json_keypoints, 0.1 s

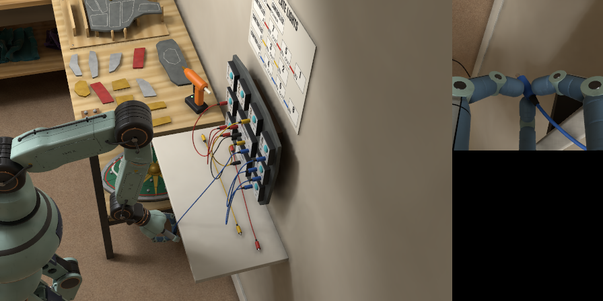R 440 -76 735, 63 -11 -77, 77 -5 64, 12, tips 0 -13 133, 12 6 134, -13 7 134. Base. Camera 168 -1186 2425, 24 63 -74, 95 -31 5
{"arm": {"points": [363.8, -63.9, 826.8, 427.7, -75.8, 724.6, 452.3, -77.2, 745.2], "thumb": [0.0, -13.2, 133.2], "index": [12.2, 6.3, 134.3], "middle": [-13.3, 7.5, 133.8]}, "base": [0.0, 0.0, 0.000]}

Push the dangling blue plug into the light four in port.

{"arm": {"points": [363.8, -63.8, 826.7, 432.2, -76.0, 728.4, 447.6, -77.0, 741.3], "thumb": [0.0, -8.2, 128.7], "index": [1.8, 0.8, 125.7], "middle": [-2.9, 1.5, 125.8]}}
